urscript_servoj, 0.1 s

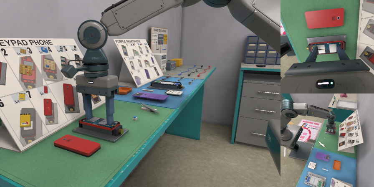R joints -2 46 25 76 -20 63 -56, 646 178 45, 0 0 -100, 100 -7 0, 63. Torso joints 458. Camera 346 602 255, 37 -89 -27, -93 -38 -1
servoj([-0.0352, 0.7982, 0.4403, 1.3222, -0.3490, 1.0967, -0.9794])
rq_move(108)
set_torso([0.458])

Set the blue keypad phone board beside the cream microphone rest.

servoj([-0.0369, 0.7945, 0.4376, 1.3316, -0.3535, 1.0839, -0.9745])
rq_move(117)
